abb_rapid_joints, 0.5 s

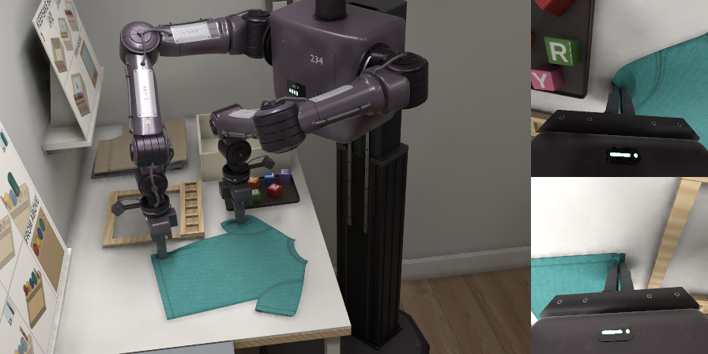R joints 98 28 -128 92 -55 5 0, 492 -165 14, 1 0 -100, -46 -89 -1, 4. L joints 85 -16 -113 94 -69 -6 -8, 267 -128 15, 0 0 -100, 46 89 0, 4. Torso joints 734. Base. Camera 1280 1072 1096, -58 -63 -52, -71 70 -5
T_ROB_R: MoveAbsJ [97.5,28.3,-127.8,91.6,-55.4,5.2,0.2], vmax, fine, tool0;
T_ROB_R: g_MoveTo 3.8;
T_ROB_L: MoveAbsJ [85.4,-15.8,-112.7,94.2,-68.6,-6.3,-7.9], vmax, fine, tool0;
T_ROB_L: g_MoveTo 3.6;
Set_torso [733.5];
Set_base [0.0,0.0,0.0];

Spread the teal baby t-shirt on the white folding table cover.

T_ROB_R: MoveAbsJ [97.8,28.3,-127.5,91.7,-55.8,5.5,0.3], vmax, fine, tool0;
T_ROB_R: g_MoveTo 0.0;
T_ROB_L: MoveAbsJ [87.2,-14.3,-110.8,96.7,-70.2,-5.4,-6.9], vmax, fine, tool0;
T_ROB_L: g_MoveTo 0.0;
Set_base [0.0,0.1,0.0];
